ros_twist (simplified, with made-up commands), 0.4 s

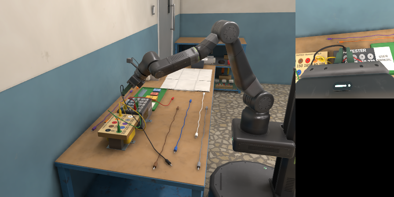R 738 218 177, 66 1 -75, 0 -100 -1, 11. Base. Camera 288 1344 628, 26 -89 -38, -96 -27 -3

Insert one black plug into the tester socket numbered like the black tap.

twist: {linear: {x: -0.001, y: 0.001, z: -0.079}, angular: {x: 0.00, y: 0.00, z: 0.00}}
gripper: {position: 0.000}
cmd_vel: {linear: {x: 0.000, y: 0.000}, angular: {z: 0.000}}
